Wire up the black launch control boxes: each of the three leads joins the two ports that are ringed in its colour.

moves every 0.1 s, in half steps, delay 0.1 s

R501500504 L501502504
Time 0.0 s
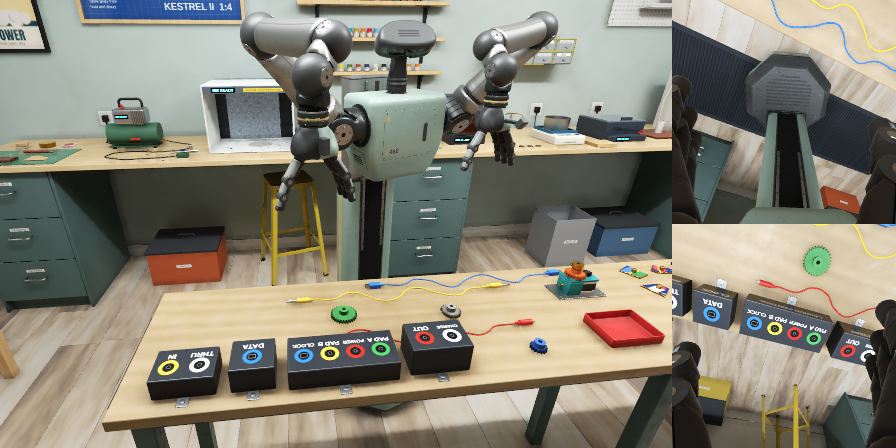C525 R488570434499600500588501547126t500425645i523574647m500574647r477574647e456494505 L602572505501600499411500454126t500576645i523426647m500426647r477426647e649491568

R501498504 L501498504
R501490504e513494482 L501492504e484490480
R501480504e512482483 L500482506e484478480
R501470504e510472482 L500472506e485468478
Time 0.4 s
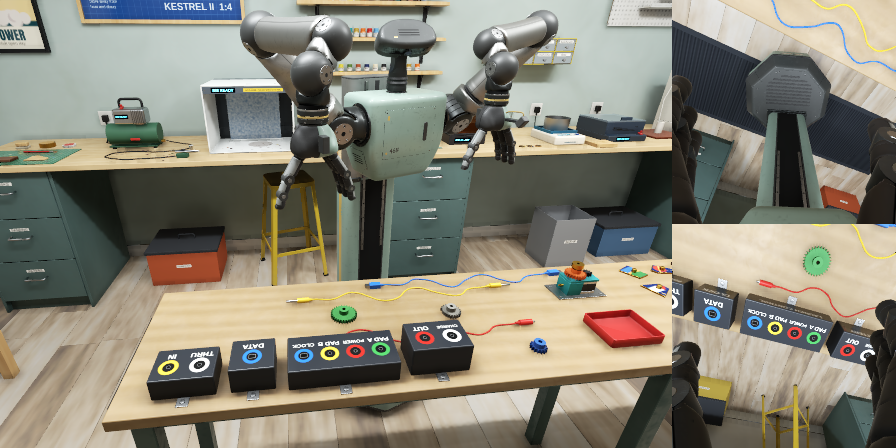C525 R488569434499600500588501547126t500425645i523574647m500574647r477574647e456494505 L602571505501600500411501454126t500576645i523426647m500426647r477426647e649490568

R500462506e513464482 L501462504e484460480
R501454504e515458483 L501454504e482456481
R503446506e519454485 L501448504e479452484
R503452506e518458484 L501452504e479454481
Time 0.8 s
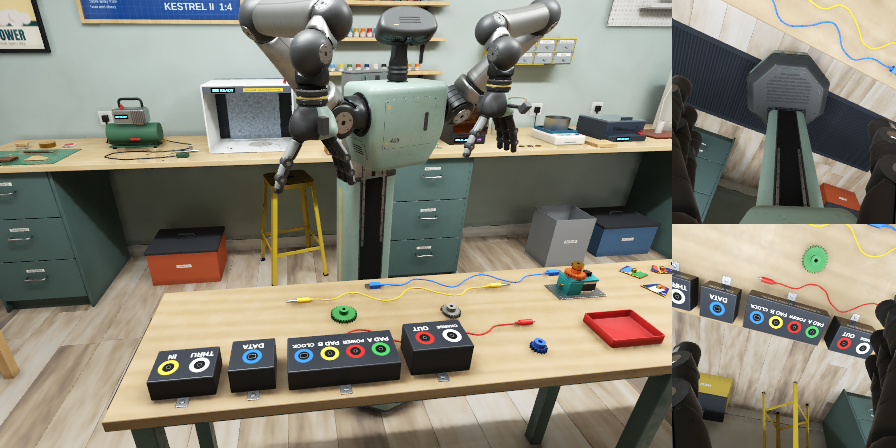C525 R488560434499600500588501547126t500425645i523574647m500574647r477574647e456485505 L602561505501600500411500454126t500576645i523426647m500426647r477426647e649482569

R503460506e515462481 L501460504e482458478
R501462504e513462479 L500462503e482458478
R501458504e513462482 L500460503e482456478
R501462504e512462481 L501462504e482458478
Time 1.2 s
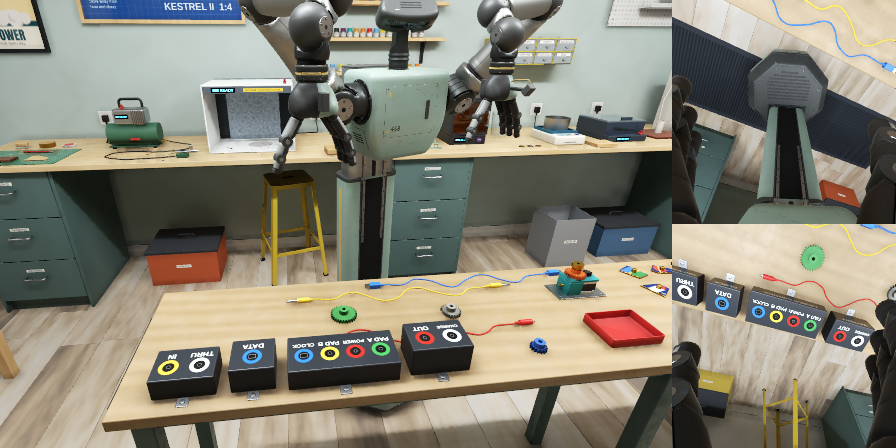C525 R488550434499600500588501547126t500425645i523574647m500574647r477574647e456476505 L602552505501600500411500454126t500576645i523426647m500426647r477426647e649472569

R503460506e513462482 L500460506e482458478
R503458506e516462482 L500460506e482458478
R501458504e515462481 L501460504e482458478
R501460504e515462481 L501460504e482458478
